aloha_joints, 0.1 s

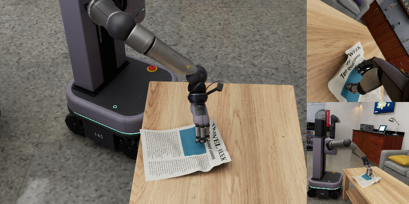R joints 117 38 28 90 -109 -57 109, 562 -306 466, -4 -5 -100, 63 -77 1, 40, tips 13 13 105, 18 65 105, 4 66 105, -10 67 102. Torso joints 366. Camera 1108 -1379 1699, -42 61 -67, 85 53 -5
[2.050, 0.667, 0.494, 1.577, -1.907, -0.989, 1.899, 0.49, 0.013, 0.013, 0.105, 0.018, 0.065, 0.105, 0.004, 0.066, 0.105, -0.010, 0.067, 0.102, 0.366]

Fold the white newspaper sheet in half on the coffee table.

[2.043, 0.664, 0.494, 1.575, -1.910, -0.986, 1.904, 0.54, 0.013, 0.009, 0.105, 0.018, 0.070, 0.105, 0.004, 0.070, 0.105, -0.010, 0.070, 0.102, 0.366]
